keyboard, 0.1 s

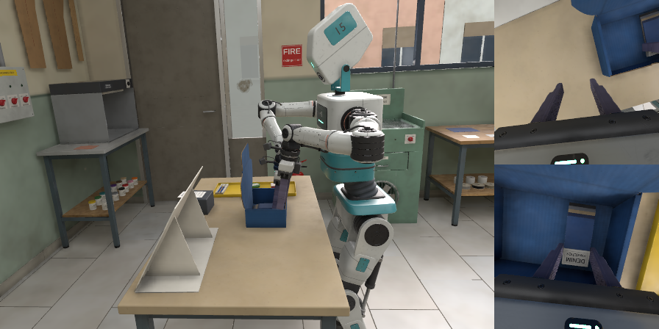R 94 600 1466, -17 99 2, 11 0 99, 58. L 101 481 1194, -17 99 5, 26 0 97, 60. Base. Camera 1427, -1 27 96, 100 5 0

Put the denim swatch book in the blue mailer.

R> a1 f3 z13
